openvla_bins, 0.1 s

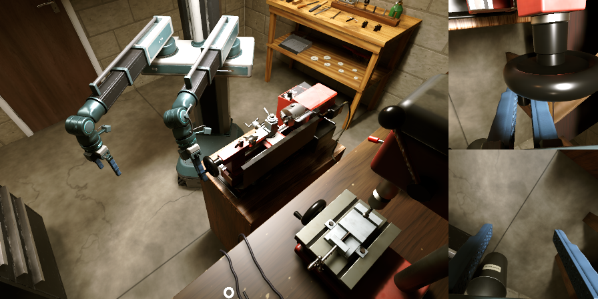R -458 79 1003, 5 65 75, 90 29 -32, 80. L -77 101 919, 33 85 40, 51 20 -84, 13. Camera 942, -5 -65 -76

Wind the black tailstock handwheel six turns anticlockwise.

128 128 128 128 128 128 255 130 131 127 130 127 129 0
